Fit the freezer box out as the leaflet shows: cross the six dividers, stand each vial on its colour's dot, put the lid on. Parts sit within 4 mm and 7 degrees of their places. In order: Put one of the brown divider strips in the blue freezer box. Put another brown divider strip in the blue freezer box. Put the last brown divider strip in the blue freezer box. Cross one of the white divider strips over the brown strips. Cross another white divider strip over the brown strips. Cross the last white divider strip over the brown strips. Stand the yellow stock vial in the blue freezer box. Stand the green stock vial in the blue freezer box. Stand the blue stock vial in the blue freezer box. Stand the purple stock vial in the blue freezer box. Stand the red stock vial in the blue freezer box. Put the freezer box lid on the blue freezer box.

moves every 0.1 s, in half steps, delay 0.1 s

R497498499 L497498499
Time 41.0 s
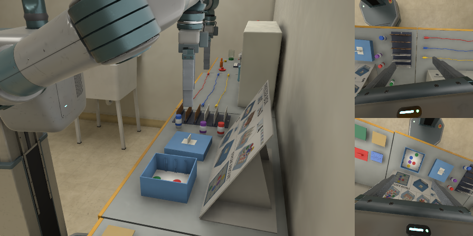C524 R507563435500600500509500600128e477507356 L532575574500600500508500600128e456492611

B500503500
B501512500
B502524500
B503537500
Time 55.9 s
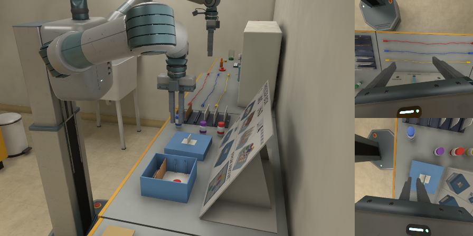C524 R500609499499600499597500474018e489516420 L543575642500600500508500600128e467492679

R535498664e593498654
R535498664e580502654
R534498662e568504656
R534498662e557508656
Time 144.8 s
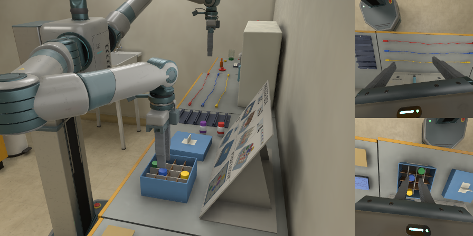C524 R490611433500600500526500596032e429543377 L542575642500600500508500600128e467492678

R559488638e660484550
R563494648e670480567
R564496651
R564498651
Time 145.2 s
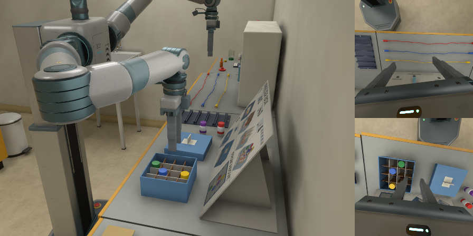C524 R499609455500600499526501596042e455540386 L543575642500600500508500600128e467492678

R563498649
R563500649
R563500649e638496619
R564500651e628494627
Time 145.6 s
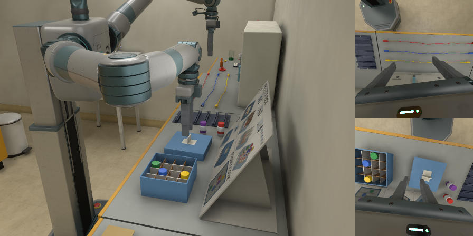C524 R511609482500600499526501596042e479540404 L543575642500600500508500600128e467492678

R563500649e616496631
R559506643e600502628 Le506506498
R554512629e582506617
R542524602 Le505506496
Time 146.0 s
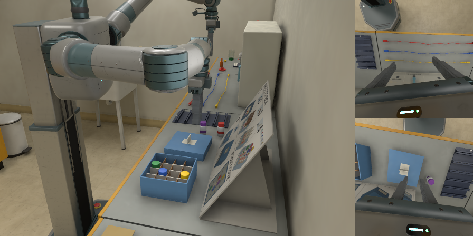C524 R520609502499600499526501596042e496539424 L543575642500600500508500600128e467492679

R529528570
R516524539
R506520517
R499512504
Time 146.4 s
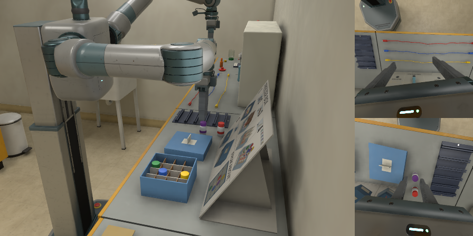C524 R525614514500600499526501596042e502541433 L543575642500600500508500600128e467492679

hold
hold
R499498498
hold
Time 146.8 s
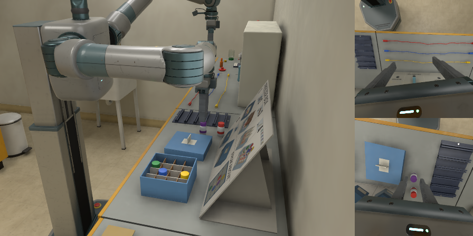C524 R525615515500600500526500596042e502541433 L543575642500600500508500600128e467492679

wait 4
R497498497
hold
R496498495
hold
hold
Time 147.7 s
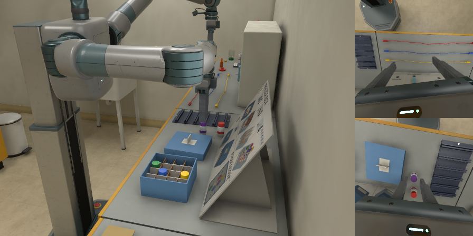C524 R525615514500600500526500596042e502541433 L543575642500600500508500600128e467492679

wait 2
R497508499
R497516499
R497524499
R499526498
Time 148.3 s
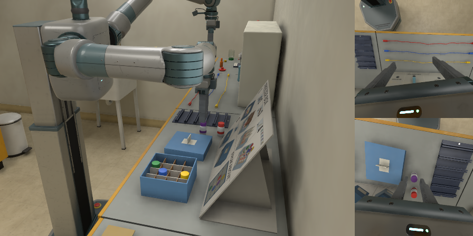C524 R525616514500600500526500596042e502542433 L543575642500600500508500600128e467492679

R497522499
R497514499
hold
R497502499500500500476
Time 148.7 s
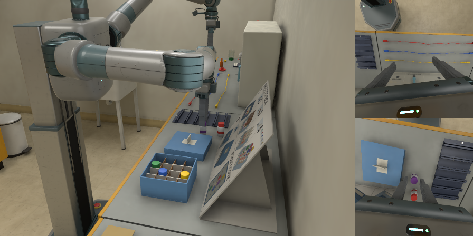C524 R525620514500600500526500596042e502544433 L543575642500600500508500600128e467492679

hold
hold
hold
R499496498
R499486498502500499494
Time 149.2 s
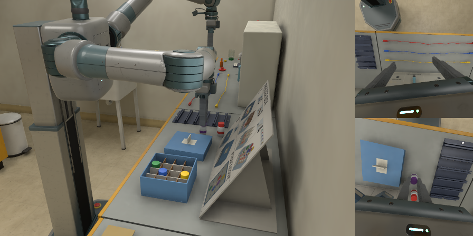C524 R525620514500600499526501596023e502544433 L543575642500600500508500600128e467492679

R499470498
R497438499
R495412498
R492396490
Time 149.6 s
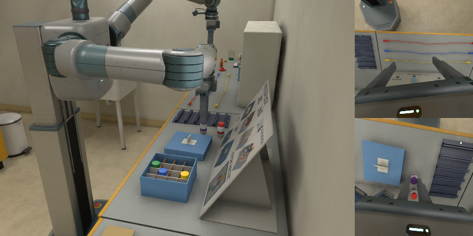C524 R525615514500600500526500596023e501540433 L543575642500600500508500600128e467492679

R489398474
R477416442
R467436408
R456460376
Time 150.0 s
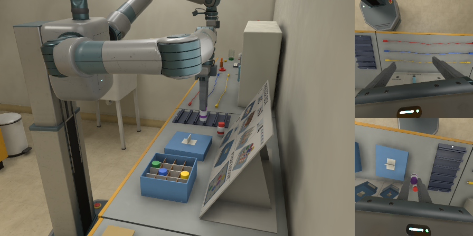C524 R523600510501600500526500597023e497533426 L543575643500600500508500600128e467492679

R449480357e409496381
R446490347498500501500
R445496344
R443498344
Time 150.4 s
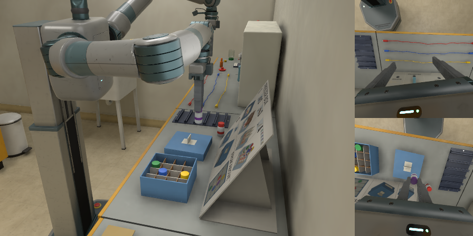C524 R516596487501600501526499597023e481533406 L543575642500600500508500600128e467492679

R443500344
R443500344e361520401
R443498344e356518411
R443498344e351516421
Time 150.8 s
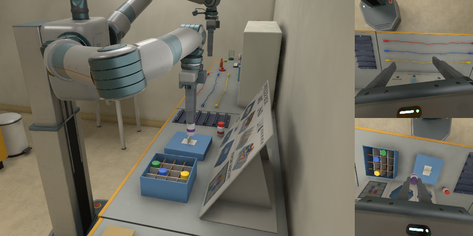C524 R508596462501600500526500597023e459536389 L543575642500600500508500600128e467492679

R443500346e353522433
R446506354e362524447
R453514366e375520459
R463522394e403518473
